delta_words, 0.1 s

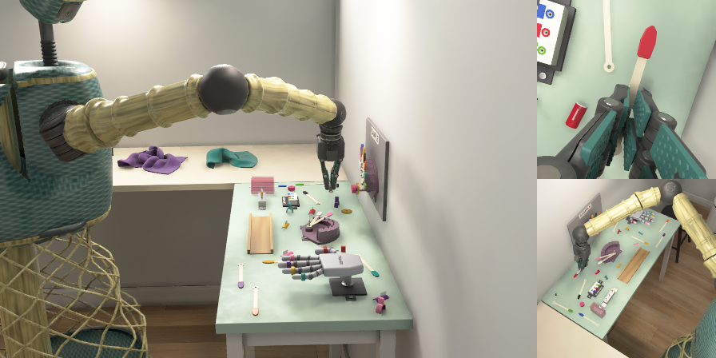R 181 588 1790, 1 98 17, 100 -1 1, 8. Camera 677, -1 31 95, 100 2 0

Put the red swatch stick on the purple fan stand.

R left 11 near 60 cw 18 close 3
